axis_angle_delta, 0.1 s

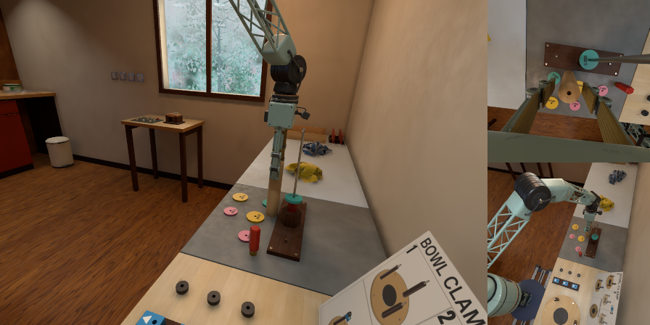R 797 -548 193, 0 0 -100, -100 0 0, 74. Base. Camera 0 -654 516, 90 26 -36, 30 -95 5

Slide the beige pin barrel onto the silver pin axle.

position: 0.0 0.0 0.1; rotation: -0.57 -0.82 -0.03 0.1; gripper: 3.7
base: 0.0 0.0 0.0
